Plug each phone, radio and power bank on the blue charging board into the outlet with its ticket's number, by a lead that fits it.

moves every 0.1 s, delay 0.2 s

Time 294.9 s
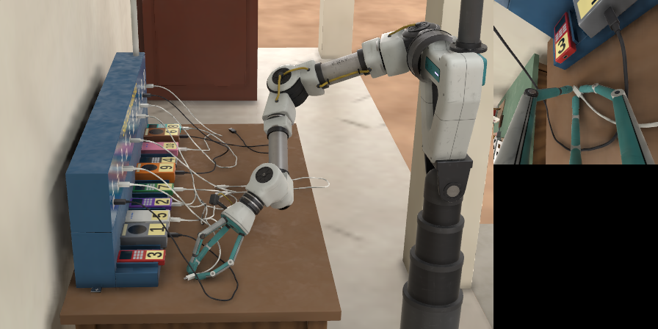C524 R470757674436560452548580537016t500486699i513508699m487507700e532677791

Rt500503499i496498499m505498498
Rt500507497i489496496m511495496
Rt500511496i483493494m517493494
Rt500510496i481493493m519492493
hold
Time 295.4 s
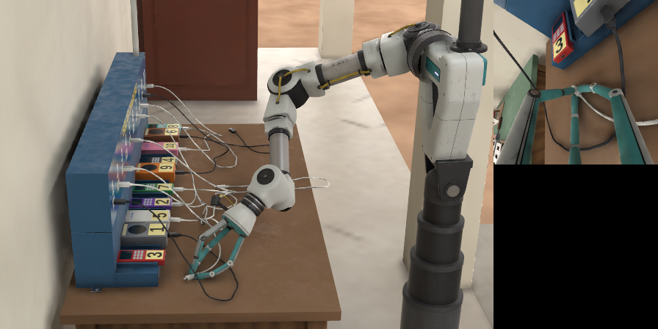C524 R470758674436560453548580536006t500493698i511503699m490503699e532678790

Rt500506498i483494494m517494493
Rt500505499i484495495m516495494
R501498499500501500500t500507498i482494493m518493493
R501494499500504500500t500511496i477491490m523491490
R501488498500508500500t500512495i476490489m524490489
R501485497500513500500
R501484497500516500500i476490490
R501485497500519500500
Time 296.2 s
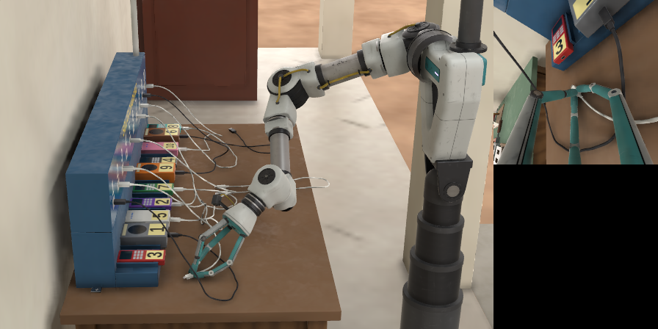C524 R470756674434560455550580534002t500498697i510502699m491502699e532678789

R500485498501520500500
R498487499501520500500
R496487500501520500500
R494489501500520500500t500507497i481496492m521490491
R493491501500519501500t500508497i479495492m523489490
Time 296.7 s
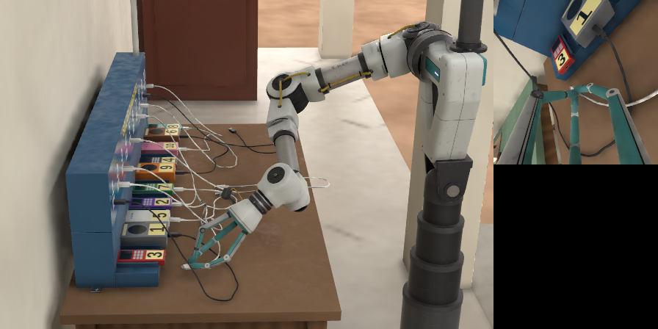C524 R469750675424560475557580519000t500501696i507498698m492502699e531679779

R492495501501515501500i479495491
Re501499486
hold
hold
R501499499500500500500t500503499i485498495m516492493
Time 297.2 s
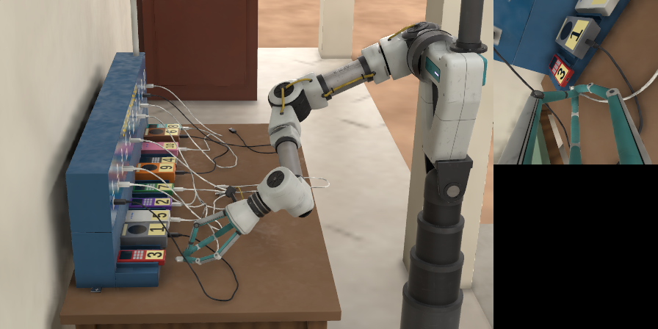C524 R466747677420560494560580505000t500501696i508498698m493503699e532681769

Rt500495502i495504499m506498498
R501499499t500494502i496505500m505499499
hold
Rt500492503i500507501m500502500
Rt500497503i496504501m505500500
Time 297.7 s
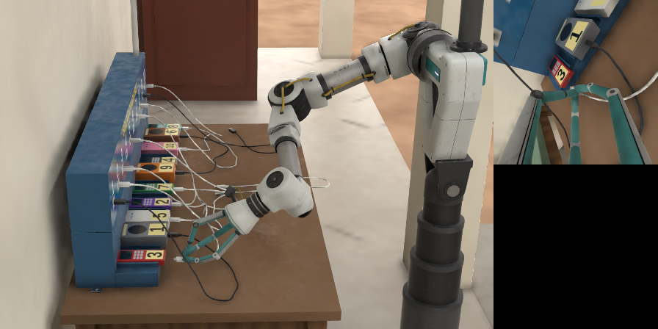C524 R465747677420560495560580504000t500499696i509498698m492503699e532680768

hold
Rt500503500i497499500m504498500
Rt500501499i499499499m501499499
Rt500505498i494496497m507495497
hold
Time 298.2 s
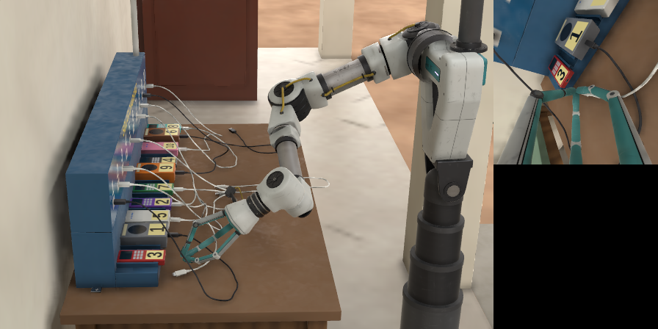C524 R465747677420560495560580504000t500495700i507504700m495504700e532680768

Ri494497498
hold
hold
hold
hold
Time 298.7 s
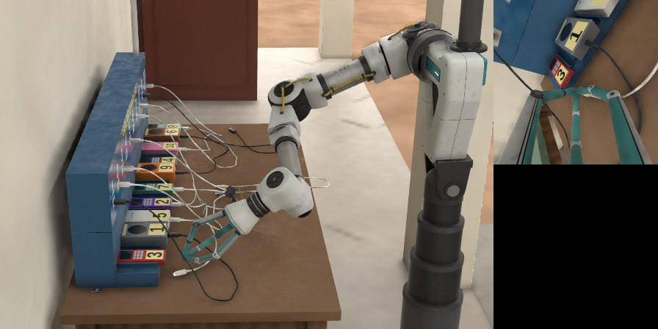C524 R465747677420560495560580504000t500495699i506503699m495503700e532680768

hold
hold
hold
Rm505496497
hold
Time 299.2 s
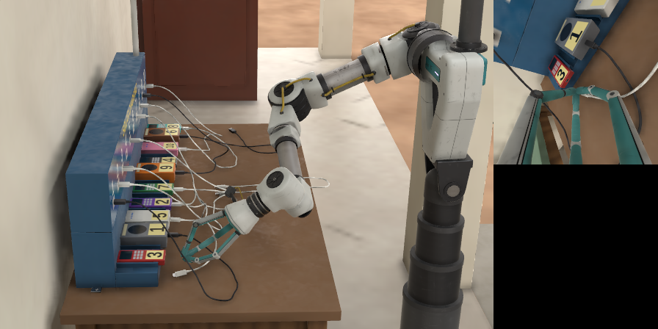C524 R465747677420560495560580504000t500495699i506503699m495503700e532680768

Rt500504499m505497498
hold
hold
R505501501500493500500
R509503503500486500500t500500499i498499499m502499499
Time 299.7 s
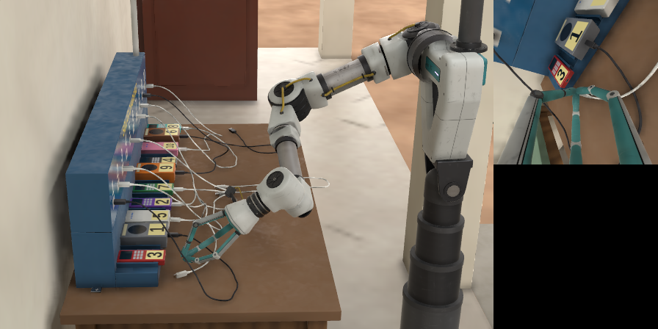C524 R465747677420560495560580504000t500495699i505503699m495504700e532680768

R512504506500481500500t500494500i504502500m496502500
R512504506500480500500t500491500i507503500m492504500
R512504505500479500500i506503501m493503500
R511504504500480500500
R509503502500486500500i501501500
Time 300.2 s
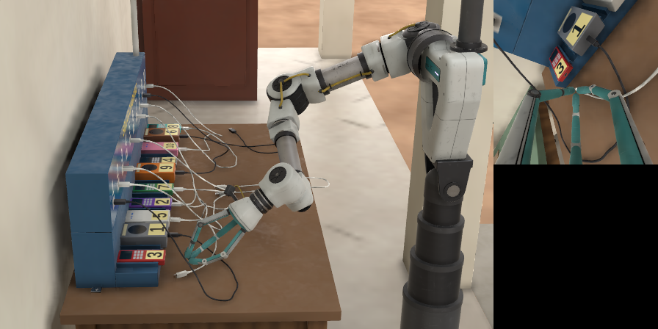C524 R469749678423560479558580516008t500489699i509505699m491506700e531679779

hold
hold
R501499499
hold
hold
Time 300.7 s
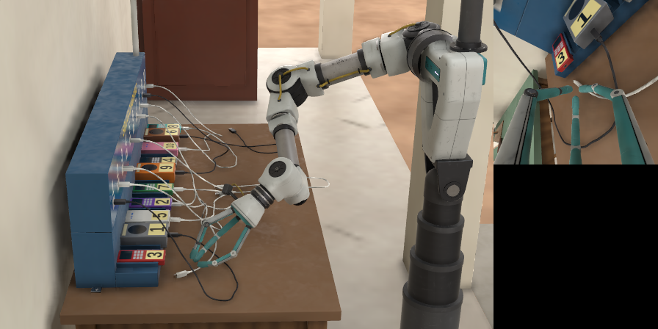C524 R472750678428560466554580527016t500486699i512507699m487507700e531677788

R494501495500497500500
R487503491500494500500
R482504488
R483504488500497500500
R488503489
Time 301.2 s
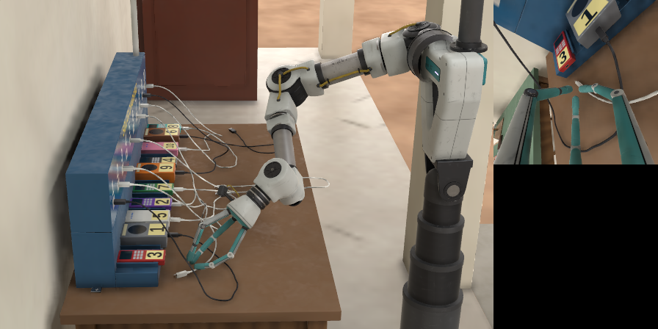C524 R469751676429560463553580529016t500486699i512507699m487507700e531676788

R492504493
R497505496
R499505499
R501504499
hold
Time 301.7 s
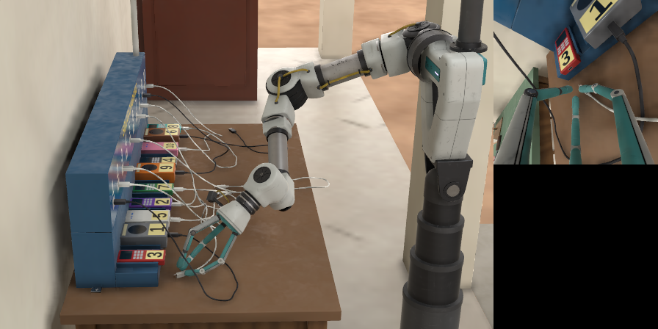C524 R464753673430560462553580530016t500486699i512507699m487507700e531677784

hold
R501500500
R500500501i500502501
R499500502i500503501
R499500503
R498499504i502504501
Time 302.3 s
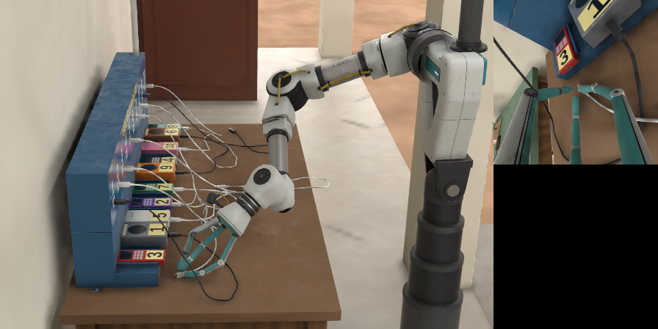C524 R464754673430560462553580530015t500486699i512505699m487507700e531678784

R498499504
R498500504i503505501
R498500503i503505501
R499501503
R499500502i500500501
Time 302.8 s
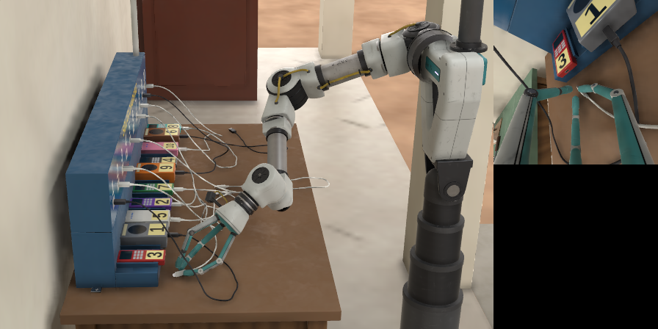C524 R463754675430560461552580530016t500486699i513506699m487507700e531677785

R501501501i499498500
R501502500
R502503500i499498499
R502503501
R502503501
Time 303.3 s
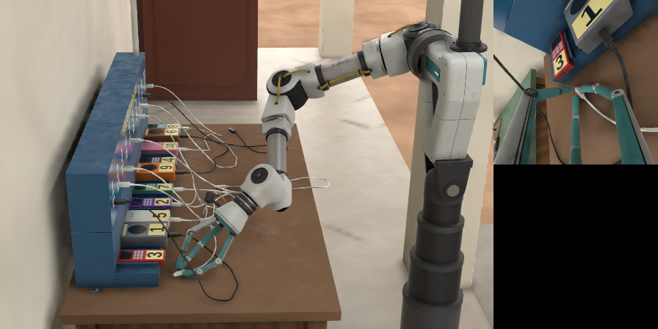C524 R463755676430560461553580530017t500486699i513508700m487507700e532678786

R501502501
R501502500
Rm501501500
hold
hold
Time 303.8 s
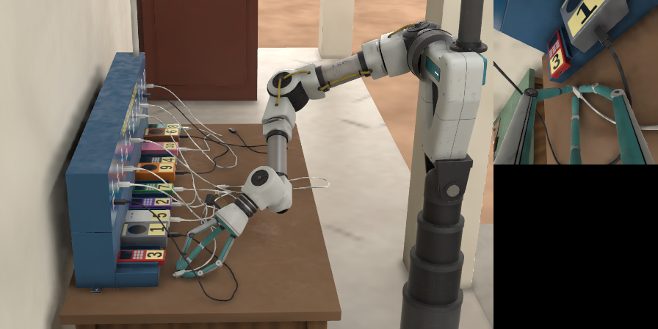C524 R463757677430560462553580529016t500486699i513507699m487507700e532679786

R501500499
R501501500i499501500
R501502500
Rm501502500
R501502499i499502501m501503500
Rt500502500i498501500m503501500
Rt500504500i496499500m505500500
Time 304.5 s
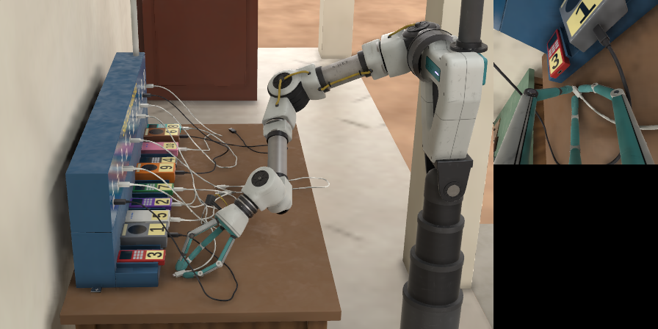C524 R463757677430560461552580529015t500486699i513506699m487505699e532679786

Rt500504500m500502500
Rt500502499i495499499m505500499
Rt500506497i488496496m511496496
Rt500511496i483493493m517493494
Rt500510496i481492492m519493493
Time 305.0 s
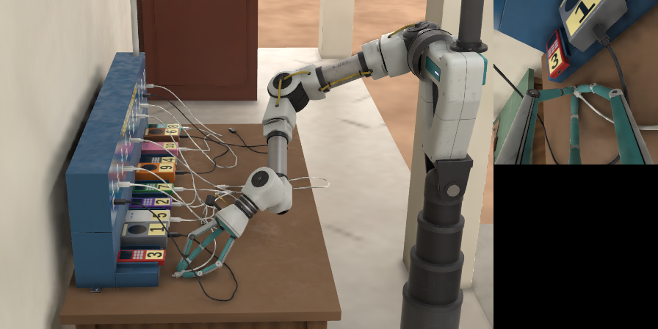C524 R463757677430560462553580529009t500491698i511504699m489504699e532679786

Ri482493493
Rt500507498
hold
hold
Ri481493493m518493493
hold
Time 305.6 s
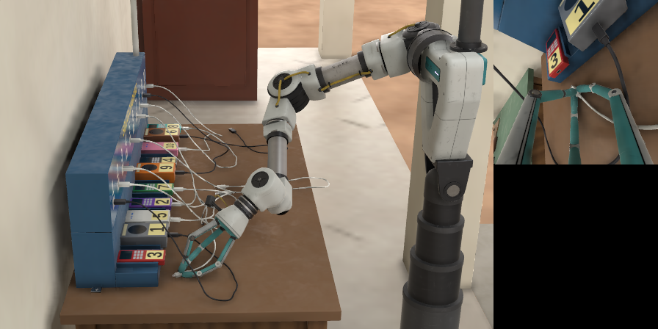C524 R463758677430560462553580530003t500496697i510502699m490502698e532679786

hold
R501500499
R501502499
hold
hold
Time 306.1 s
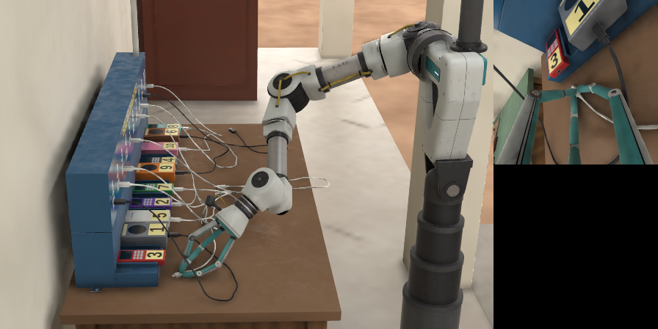C524 R463758677430560462553580530003t500496697i510502699m490502698e532679786

R501499499
hold
hold
hold
hold
Rt500504498i485495494m515496495
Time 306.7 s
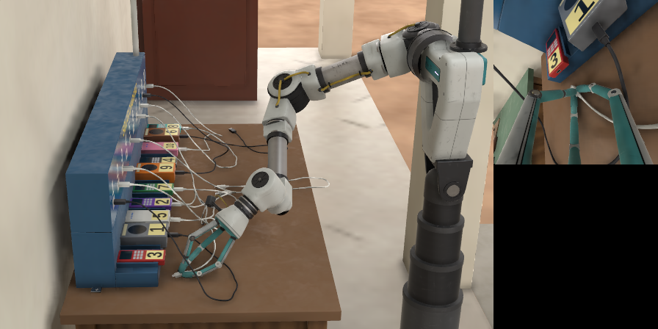C524 R463758677430560462552580530003t500496697i510502699m490501698e532680786

Rt500497501i493500498m506501499
Rt500491502i501505500m499505500
Rt500490503i502506501m498506501
Ri502506501m498506501
Ri502506501m499506501
R501502500i501506501m499506501
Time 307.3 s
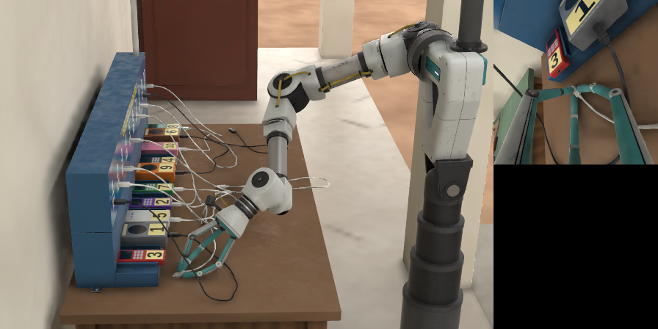C524 R463758676430560461552580529012t500487699i512503699m488503699e532679786

Rt500503500i500505501m499505501
R501503500t500502499i498502500m501502500
Rt500506498i492498498m507499498
Rt500510496i486495495m514495495
Rt500513495i482493493m518493493
Rt500509497
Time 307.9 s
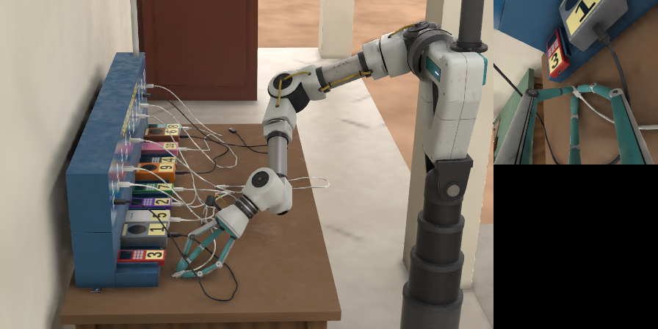C524 R463758676430560461552580529011t500489699i511503699m488503698e532680786

Rm517495494
hold
hold
R502495499500504500500t500509497i480493492m520493493
R504489498500508500500t500510496i478492491m522492492
R506484497500513500500t500510496m522492491
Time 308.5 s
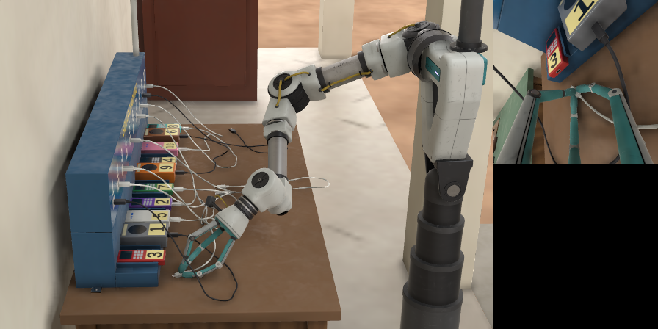C524 R463758677430560461552580530004t500495697i510501698m490501698e532680786

R507483497500516500500t500510496i477491491m523491491
R507483496500518500500
R506484497500519500500
R504483497501519500500
R502484497501519501500i477491490
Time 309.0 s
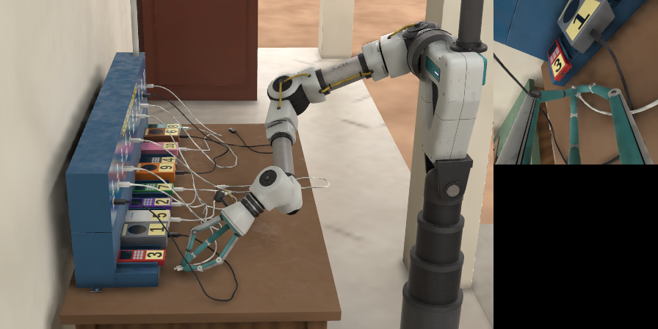C524 R465753677424560475557580519003t500496696i510502699m490501699e532680780

R497488497501516501500
R493493497500513500500
R493496499500508500500
hold
hold
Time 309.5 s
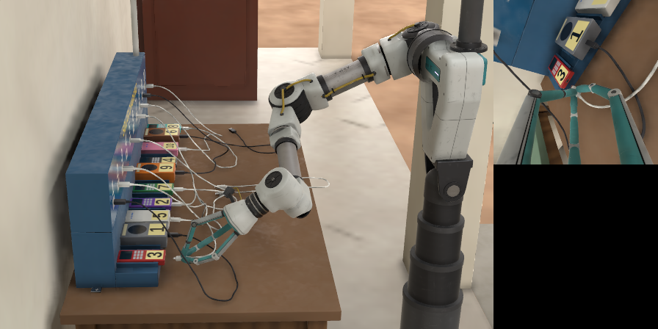C524 R464747677420560495560580504003t500497696i510502699m490501699e533682768

hold
R497498499502500501500
R494498499504500501500
R492497499
R493498499
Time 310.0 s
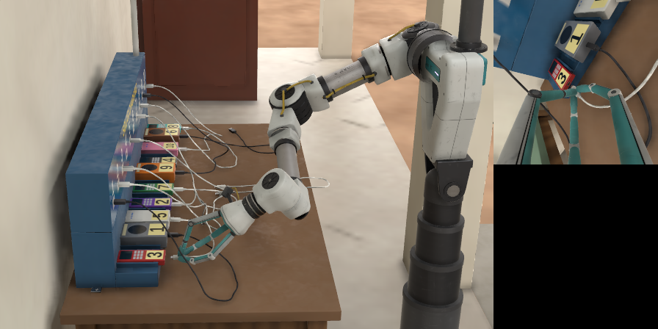C524 R462747677420560498560580503003t500497696i510502699m490501699e533682766

R494498499
R494499499
hold
R497499500500500500500
hold
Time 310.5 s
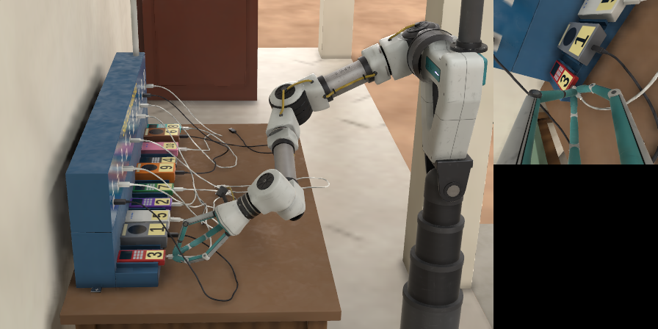C524 R459746677420560500560580504002t500497696i509503699m490501699e532681764

Rt500508497i478488490m524492490
hold
Ri477488489m525492489
R496498501
R495498501
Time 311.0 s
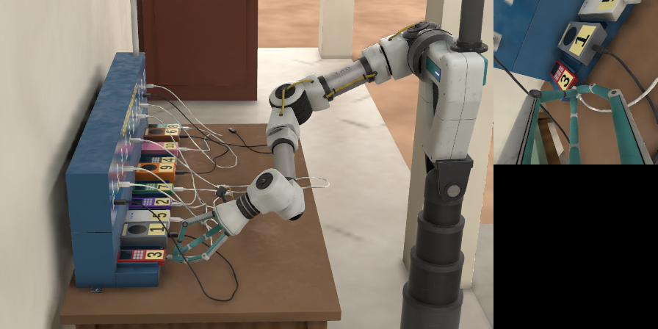C524 R459747677420560499560580504002t500498696i509503699m490501699e532681764

R493498501t500509497i476487489m526491489
R492499501
R491499501
R491499501
hold
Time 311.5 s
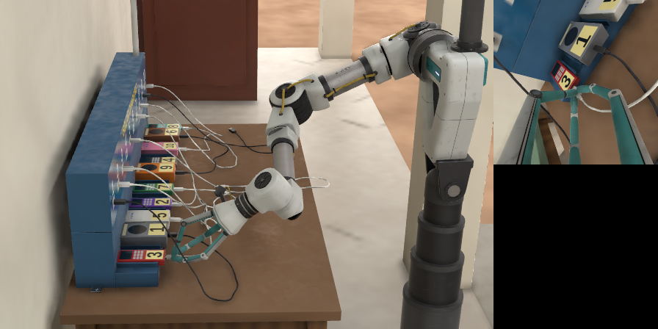C524 R458746677420560499560580504001t500499696i509503699m490502699e532681764

hold
R497500501
R499500502
R500500502
R499500501
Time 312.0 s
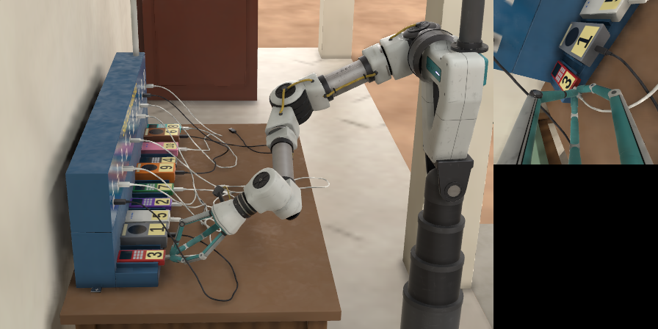C524 R458746677420560499560580504001t500499696i510503699m490502699e532680764

hold
hold
R501499499500500500500
Rt500507497i475488488m526491489
hold
hold
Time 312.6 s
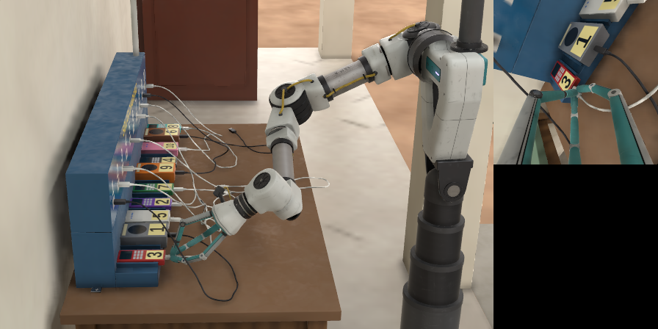C524 R458746677420560499560580504001t500499696i510502699m490502699e532681764

Rt500507497i478490490m522492490
Rt500503499i491496497m510497497
Rt500499500i501500500m500500501
Rt500499500i501500500m499501500
Rt500498500i501500500m499501500
Rt500498500i501501499m499501499
Rt500495501i503503500m497502500
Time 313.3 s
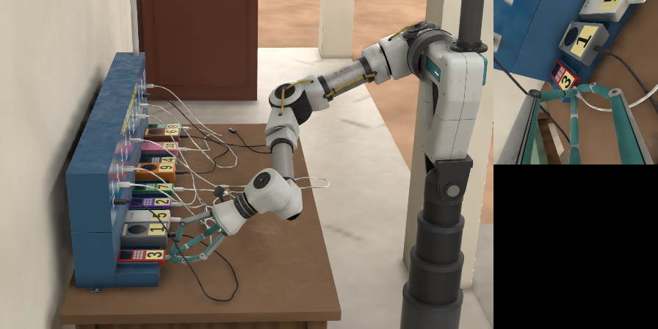C524 R458746677420560499560580504006t500497696i512503699m488503699e532681764

Rt500490502i504505500m495505500
Rt500490502m497504500
Rt500493502i501503500m499503500
R501498500t500496501
R503491502
R506481507
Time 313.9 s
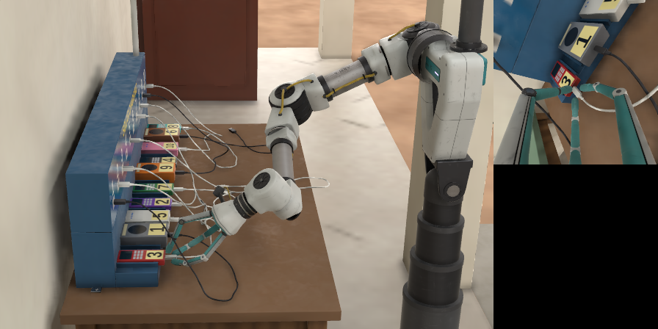C524 R458746677420560499560580504021t500484698i516508699m484508699e532681764

R514474518
R522472531
R527476545
R529481554
R528488560
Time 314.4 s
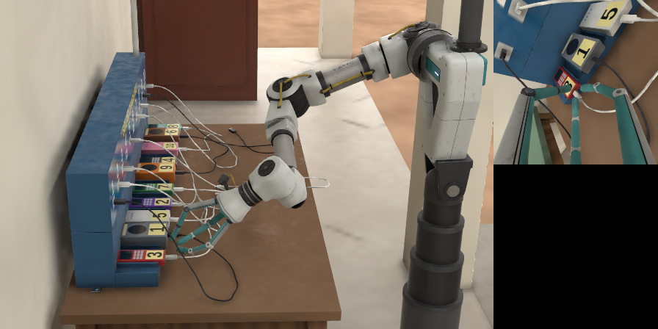C524 R462739683420560499560580504023t500482699i516509699m484509699e531678772

R525491562500499500500e509492565
R520495564500498500500e513490568
R515496566500497500500
R512499567500497500500
R511498567500497500500
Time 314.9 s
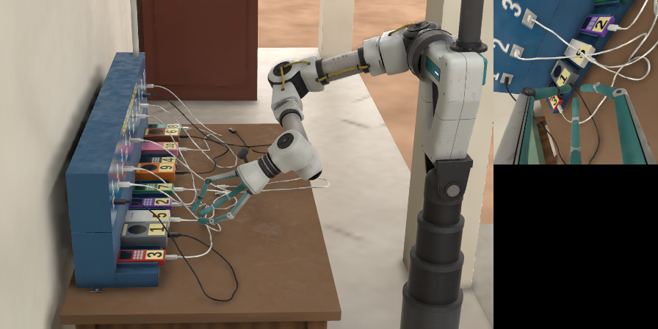C524 R473733709420560497560580505023t500482699i516509699m484509699e533674800

R511498566
R511499566500497500500
R510499566e546481565
R510499567500497500500e551479561
R510499566500497500500e556478558
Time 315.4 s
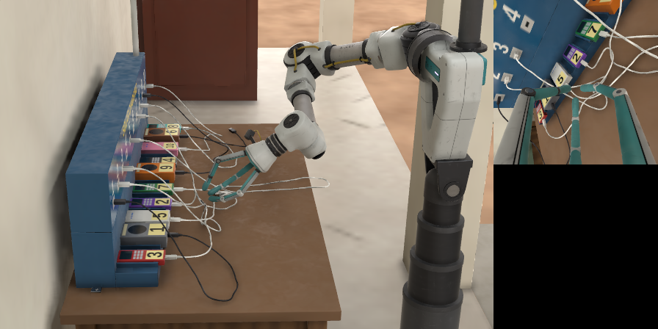C524 R478733739420560494560580507023t500482699i516509699m484509699e547669831

R511500566499497500500e561478554
R513504566499497500500
R516509564499497500500
R520517561500497500500
R523523557500497500500
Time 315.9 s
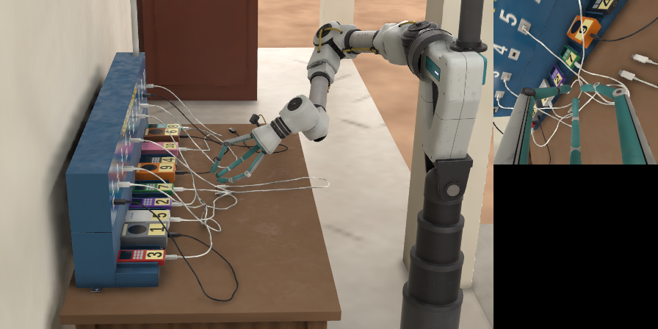C524 R483734769421560490559580509023t500482699i516509699m484509699e572660855

R524526551500497500500
R523526546
R519522537
R515517528500499500500
R509510516
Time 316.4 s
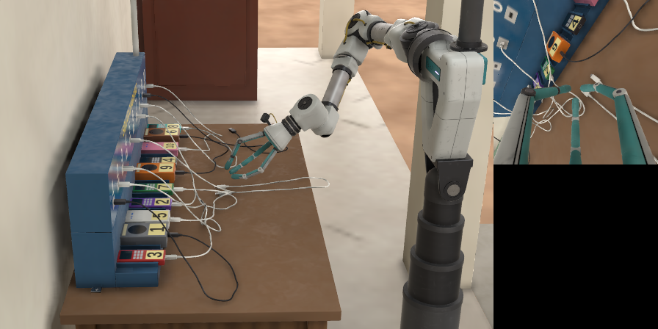C524 R492744794421560486559580511023t500482699i516509699m484509699e596655866

R505504507
hold
hold
hold
hold
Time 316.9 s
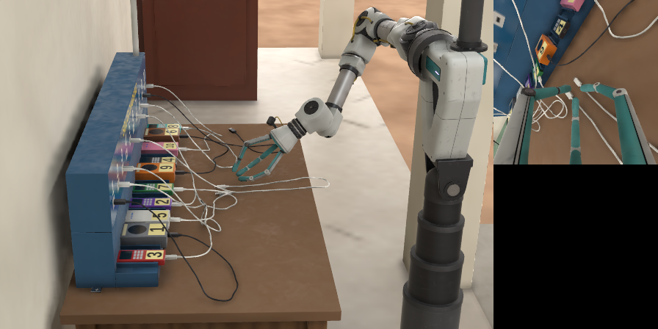C524 R497749801421560485559580512023t500482699i516509699m484509699e601653867

hold
R500497499
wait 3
R494500498500501500500
R486502497500502500500
R477504496500504500500
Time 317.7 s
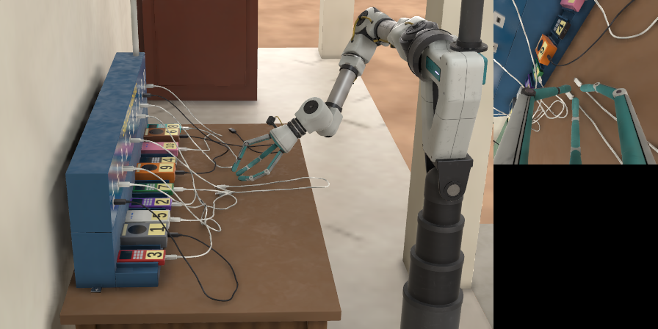C524 R496749801422560485559580512023t500482699i516509699m484509699e601653868

R474507496500504500500
R478511496500503500500
R484514497500502500500
R492513499
R497510499
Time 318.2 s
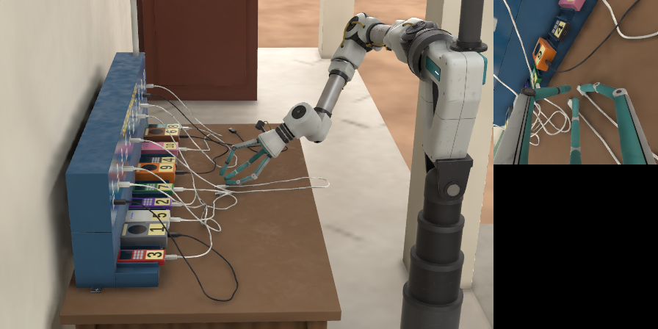C524 R487752801421560489560580509023t500482699i516509699m484509699e593657865

R500506499e495501498
R501504499
hold
hold
R501499499t500499501i500502501m500502501
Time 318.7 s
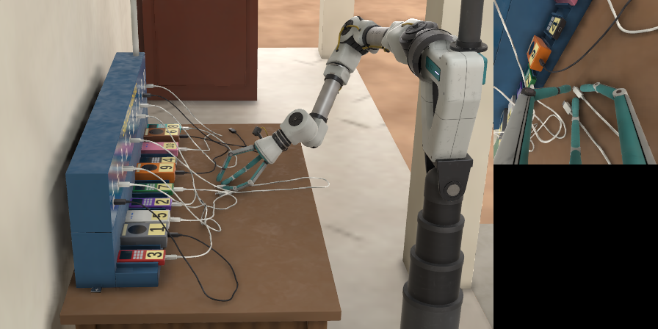C524 R485757801421560489560580508022t500482699i516508699m484508699e589659863

Rt500501501i498500501m502501501
Rt500501500i498500500m502500500
Rt500507498i491496497m509496497
Rt500512496i485492495m515492495
Rt500513496i484491494m516491494
hold
Rt500494504i502506502m498506502
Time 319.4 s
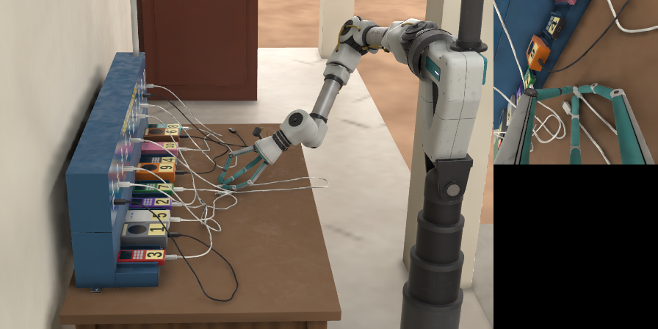C524 R485757801421560489560580508009t500490697i511504698m489504698e589660863

R501500499t500495503i496502500m504502500
R501501499t500502500i489497497m511498497
R501501499t500510496i482491493m518491493
Rt500508496i483493493
hold
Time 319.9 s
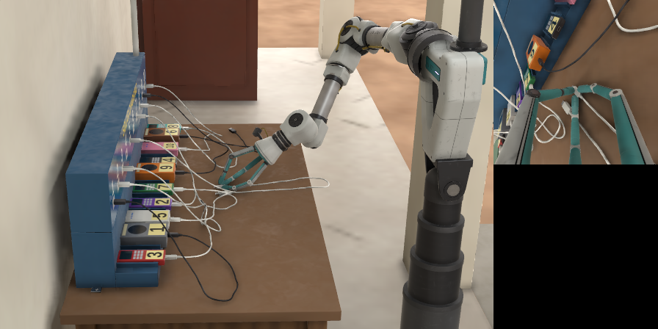C524 R485757801421560489560580508008t500492698i511504699m489504699e589660863

Rm517495494
Rt500503499
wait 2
R499489499t500506498i480493492m521494492
R497479500i479493491m522493491
R491467502500501500500i478493491
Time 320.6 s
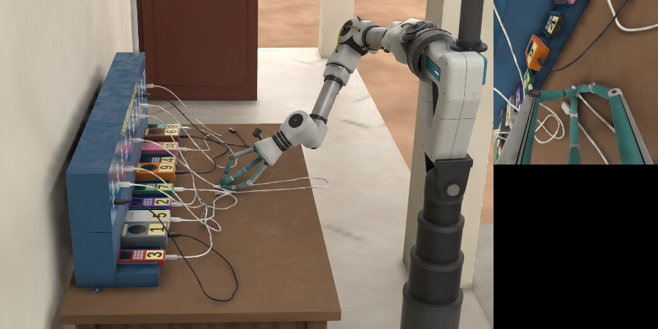C524 R485758801421560489560580508003t500497696i510501698m490501698e589660863

R483461505500503500500
R471459511500504501500
R462462518500505501500
R458474528500505500500
R459486535500505500500m523494491
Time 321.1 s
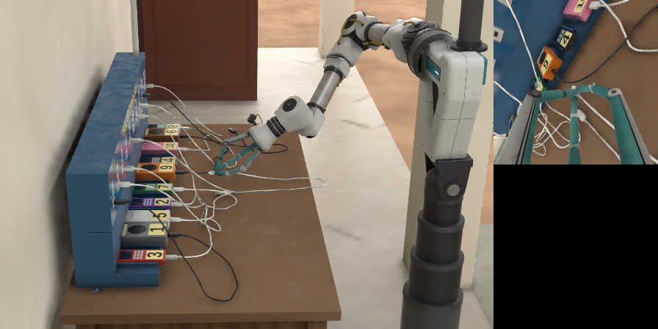C524 R479745803421560491560580506002t500497696i510501698m490501698e591656865

R468504537501505500500
R478516532501504500500m523494490
R485521522i477494490
R486517511
R491510504500501501500
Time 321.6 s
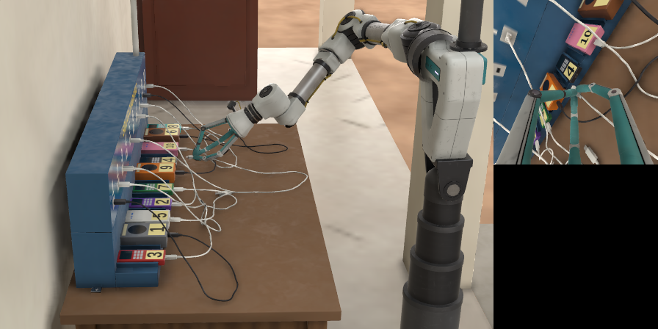C524 R463742818420561497560580502002t500497696i510501698m490502698e588655863

Re493500497
R500499499
R501497499500500500500
hold
R501498499
